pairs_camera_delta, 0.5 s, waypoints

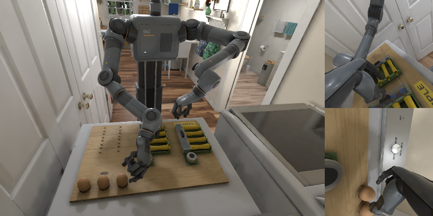R -130 239 614, -75 65 9, 43 59 -68, 34, tips 17 11 124, 27 80 125, 6 44 75, -13 40 67. L 94 35 814, -7 84 53, 97 -5 22, 24, tips 17 -26 124, 25 -67 125, 6 -67 124, -13 -41 66. Base. Camera 1546, 5 -83 -55

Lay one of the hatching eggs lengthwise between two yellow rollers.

R: position x=-2 y=+1 z=+0 rotation rx=+0.1 ry=+0.0 rz=-0.2 grip=-1 thumb thumb_x=-1 thumb_y=+1 thumb_z=+0 index index_x=+0 index_y=-1 index_z=+0 middle middle_x=+0 middle_y=+0 middle_z=+0 ring ring_x=+0 ring_y=+0 ring_z=+0 | L: position x=+9 y=+2 z=+4 rotation rx=+0.3 ry=+0.2 rz=-0.1 grip=-1 thumb thumb_x=+0 thumb_y=+0 thumb_z=+0 index index_x=+0 index_y=+0 index_z=+0 middle middle_x=+0 middle_y=+0 middle_z=-1 ring ring_x=+0 ring_y=+0 ring_z=+0 | base forward=+0 left=+0 turn_left=+0.0
